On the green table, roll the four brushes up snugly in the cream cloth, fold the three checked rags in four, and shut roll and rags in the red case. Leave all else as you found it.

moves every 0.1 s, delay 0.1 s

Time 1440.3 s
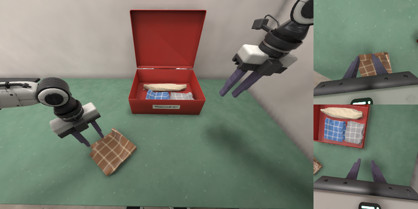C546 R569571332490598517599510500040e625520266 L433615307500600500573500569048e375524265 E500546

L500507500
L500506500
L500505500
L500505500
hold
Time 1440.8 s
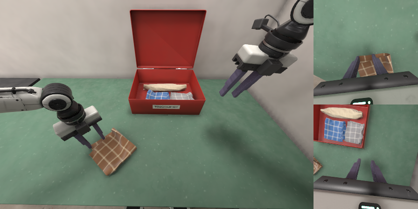C546 R569571332490598517599510500040e625520266 L433618307500600500573500569048e375526266 E500546

hold
hold
L500501500
L500502500
L500504500
L500504500
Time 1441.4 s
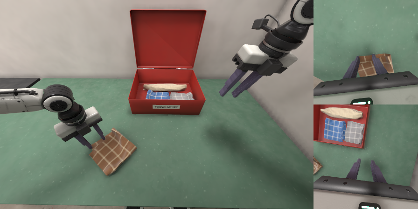C546 R569571332490598517599510500040e625520266 L433619307500600501573500569048e375526266 E500546

L500504500500500500497
L500504500
hold
L500504500499500500496
hold
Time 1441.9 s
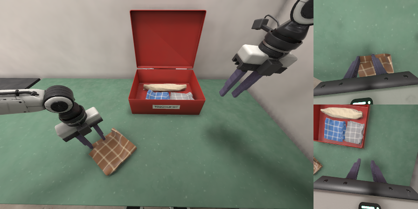C546 R569571332490598517599510500040e625520266 L433620307500600501573499569044e375527266 E500546

L499503499500500500503
L499503499500500500497
L500504500
L500504501500500501495
L501504501
